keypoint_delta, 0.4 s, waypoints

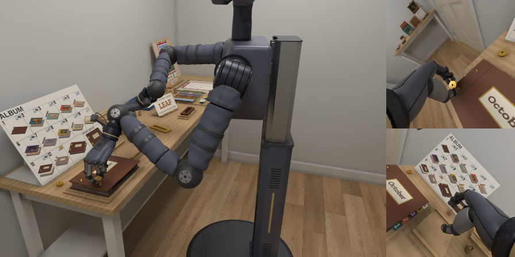R -300 507 1168, -24 97 0, -97 -24 0, 57, tips 15 11 124, 23 82 125, 6 83 125, -10 40 66, -21 39 60. L -326 560 878, -1 100 1, 53 0 85, 17, tips 16 -31 124, 24 -63 125, 6 -63 125, -10 -42 56, -22 -41 51. Base. Camera 1436, 0 40 92, 100 1 0

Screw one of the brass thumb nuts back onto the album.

R500500500496499501504501501t500501499i500500500r500500500l500500499 L505500496493500487510500510t501492498i499506498m500504499r500500500l501501501 B500500500
